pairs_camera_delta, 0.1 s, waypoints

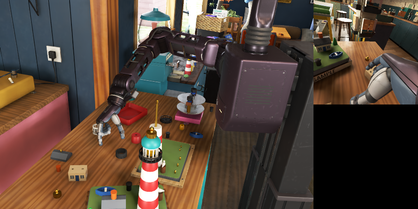R -151 116 949, 22 98 4, -83 21 -53, 46, tips 13 -1 105, 13 80 106, 6 36 62, -8 33 55, -18 33 50. Base. Camera 652, 5 -90 -44

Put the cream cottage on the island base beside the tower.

position x=-55 y=+26 z=+0 rotation rx=-0.7 ry=+12.2 rz=+6.0 grip=-1 thumb thumb_x=+0 thumb_y=+0 thumb_z=+0 index index_x=+0 index_y=+0 index_z=+0 middle middle_x=+0 middle_y=+1 middle_z=-1 ring ring_x=+0 ring_y=+0 ring_z=-1 little little_x=+1 little_y=+0 little_z=-1 | base forward=+0 left=+0 turn_left=+0.0
